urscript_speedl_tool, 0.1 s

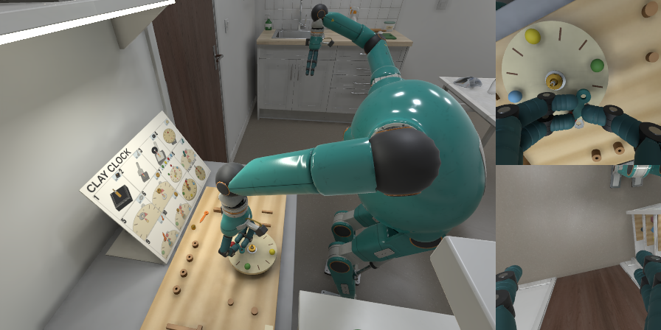R 312 382 1287, 0 100 0, -37 0 -93, 126, tips 0 -75 146, 12 74 147, -12 74 147. L -39 574 396, 0 100 -1, -61 0 -80, 4, tips 0 12 129, 12 -9 130, -12 -11 131. Base. Camera 645, -2 61 80, 100 3 0

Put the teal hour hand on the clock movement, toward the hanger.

speedl(in_tool([0.000, 0.000, 0.000, 0.00, 0.00, 0.00]), a=5) # right
rq_move(0) # right
set_thumb([0.000, 0.000, 0.000]) # right
set_index([0.000, 0.000, 0.000]) # right
set_middle([0.000, 0.000, 0.000]) # right
speedl(in_tool([0.023, -0.045, -0.001, -0.05, -0.01, -1.54]), a=5) # left
rq_move(255) # left
set_thumb([0.000, 0.000, 0.000]) # left
set_index([0.000, 0.000, 0.000]) # left
set_middle([0.000, 0.000, 0.000]) # left
set_base([0.000, 0.000, 0.00])
